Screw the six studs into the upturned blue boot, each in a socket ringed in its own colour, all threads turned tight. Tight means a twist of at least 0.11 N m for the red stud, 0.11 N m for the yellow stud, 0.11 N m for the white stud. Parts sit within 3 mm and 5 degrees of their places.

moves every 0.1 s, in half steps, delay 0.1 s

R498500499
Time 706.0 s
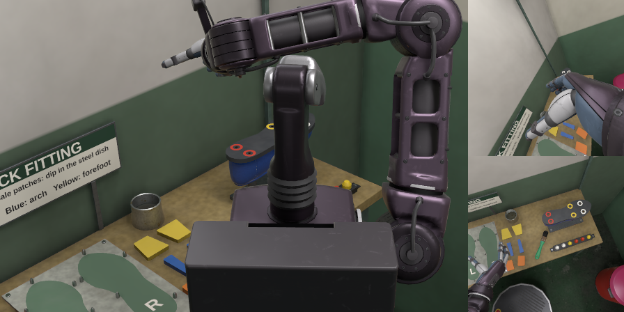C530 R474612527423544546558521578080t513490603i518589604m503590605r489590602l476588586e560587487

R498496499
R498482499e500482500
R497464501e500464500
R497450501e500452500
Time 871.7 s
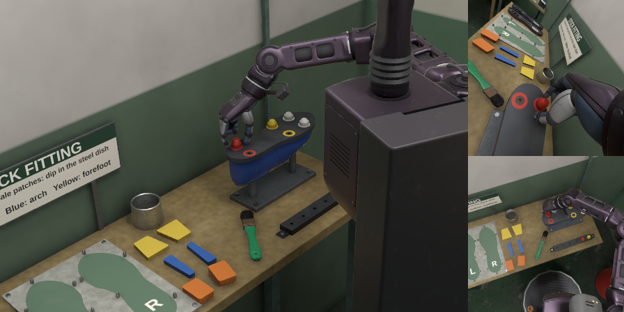C530 R490697606501600500413501451018t513518604i513561606m506536562r492534556l482532550e570644602

R498498495499436502500e445508480
R499498497502462501500t500505500i500494500
R501498498502482501500t500504500i500495500
Rt500504500i500498500
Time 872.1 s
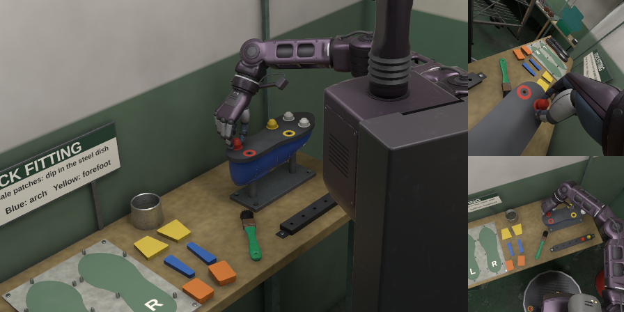C530 R490697606500600499437499423011t513522605i513556606m506536562r492534556l482532550e562645599

Rt500502500i500496499
Rt501506498i501491497m500500499r500500499l500501499
R499500497501502498500t501510497i502487496m500500497r500500497l500500498
R498500499501512498500t501511497i502486496
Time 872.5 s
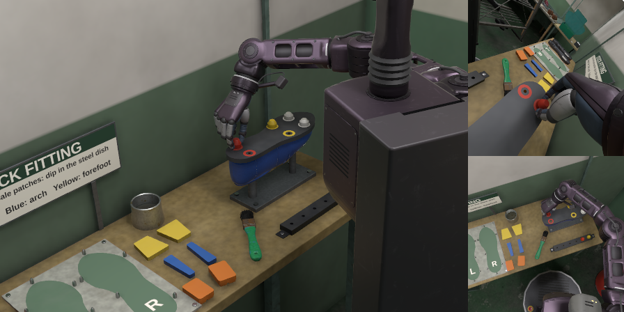C530 R490697606500600500438500421009t513524604i513554605m506536561r492534555l482533549e562645599

R500500500501528498500t501511497i502487496m500500497l501500498
R500500500502552501500m500500497r500500498l501500498
R502500501502574501500r500500498e568472520
R503500499500586500500m500500497r500500498l500500498
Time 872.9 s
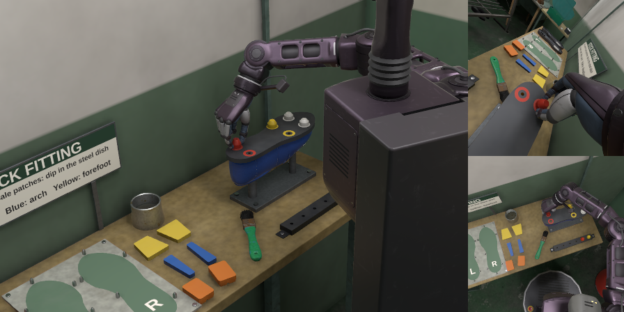C530 R490697606501600501417501445008t513524604i513554605m506537557r492534552l483533547e570643602

R500500500500590500500e540434509
R500500500502586501500m500500498r500500498l500500498
R501500498502578501500
R501500498500570500500m500501498r500500498l500501499e478414480
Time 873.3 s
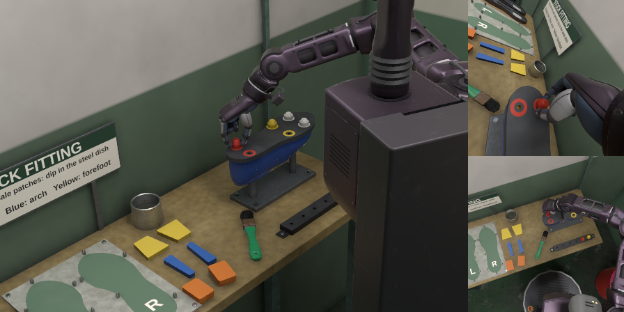C530 R490697606501600501400501493008t513524604i513554605m506537555r492534550l483533545e575633603

R501500498500568500500e480450486
R502500496500570500500e496504500
R501500498499584502500r499501499l500501499e495534506
R500500500499600502500
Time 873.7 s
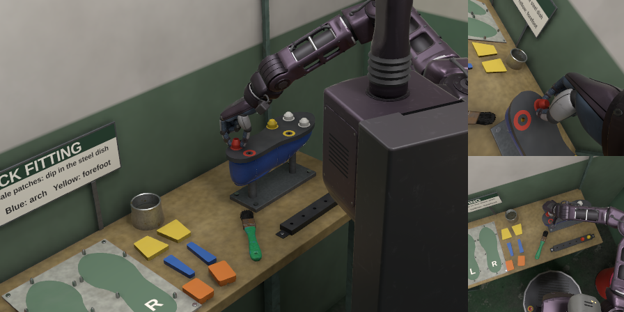C530 R490697606501600500408501540009t512524604i513554605m506538553r492534549l482534544e572623601

R501500498502610501500
R499500497503614499500e426500474
R499500497500614500500r500501499l500501499e409488462
R501498498500612500500
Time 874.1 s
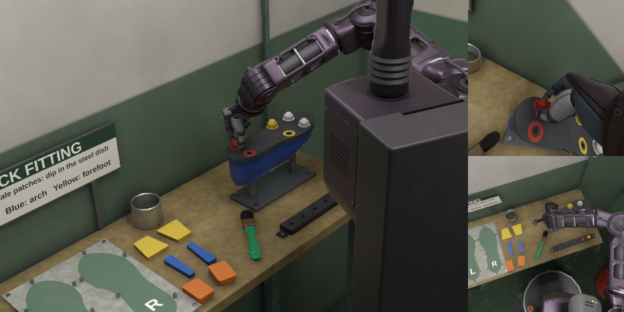C530 R490697606500600500460500592009t513524604i513553605m506538553r491535548l482534543e563627599

R501500498500606500500e410482447
R501500498501590498500t501507498i501493498e415468438
R500498496503566499500t500501500i500499500e434470445
R500498496502536501500t500499500i500502500
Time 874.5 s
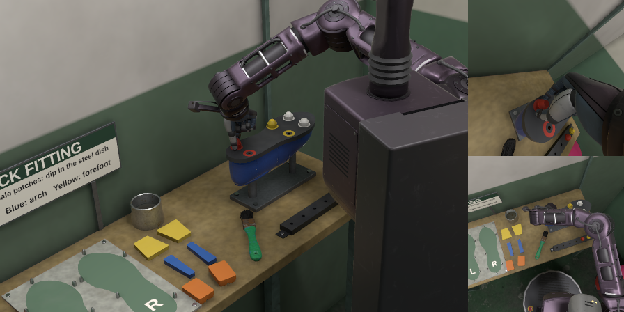C530 R490697606500600500527500596010t512523604i513553605m506538553r491535547l482535542e546623589

R501500498500500500500t500496500i500503500
R503500499498468499500t500494500i500506500m500500501r500500501l500500501e524500519
R501500498498434499500i500507500m500499505r500500503l500498504e555510543
R499500497500412500500t501498500m500500505r500499503l500499503e581522558
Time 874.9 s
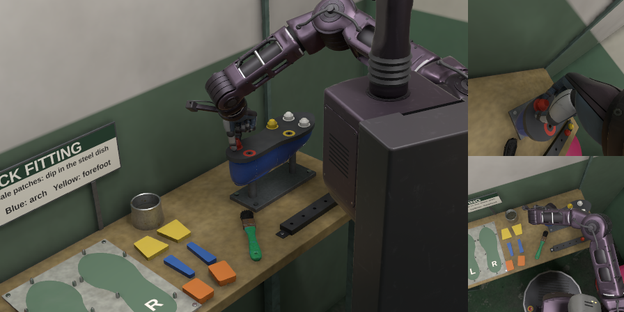C530 R490697606501600500522500597016t512519604i513559606m506537553r491535548l482535543e544621586

R500500500500396500500m500500505r500499505l501498504
R500500500499390502500i499500500m499500505l500500503
R501498498499386502500r500500503
R502498496500388500500i500499500l500500501e584514533
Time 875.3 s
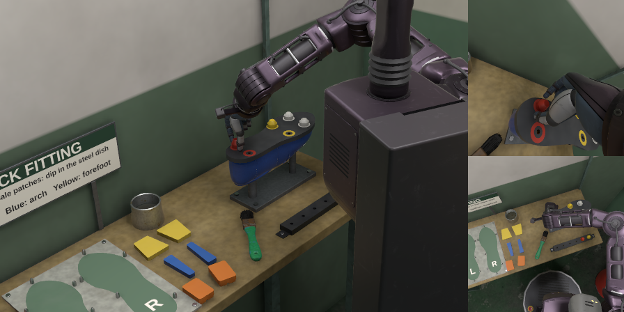C530 R490697606501600500453500588019t513518604i513562605m505537561r492534553l482533548e559624596

R502500496500392500500m500500501r500500502l501500501
R499500497498398499500i500499500
R498500499497410501500l500500501
R497498501499420502500t499500500
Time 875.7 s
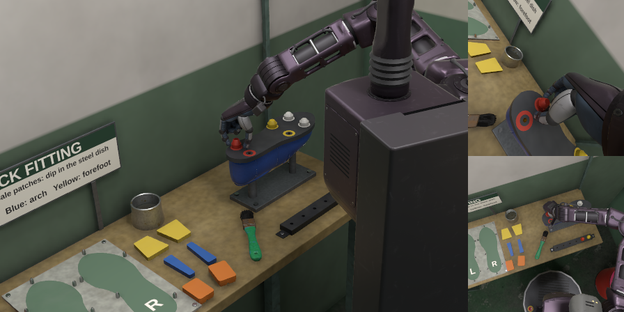C530 R490697605502600500406502535018t513518604i513562606m505537562r492534555l482534549e572625601

R497498501501426503500
R498498499501424503500
R499500497500418500500
R499500497500412500500
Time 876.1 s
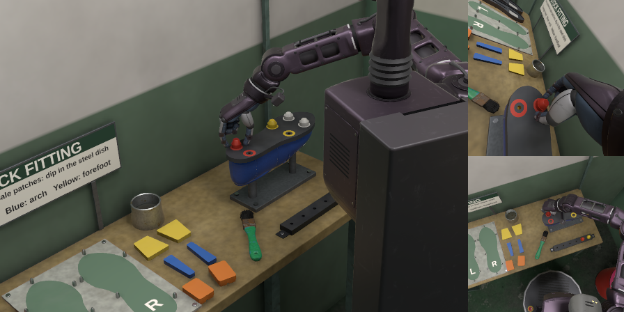C530 R490697606500600500401500483018t512518604i513562606m505536562r492534555l482533549e576634603

R497500496500410500500
R498500495500412500500t500504500i500494500l501499501e436528480
R498500495500432500500
R500498496502456501500t500504500i500494500
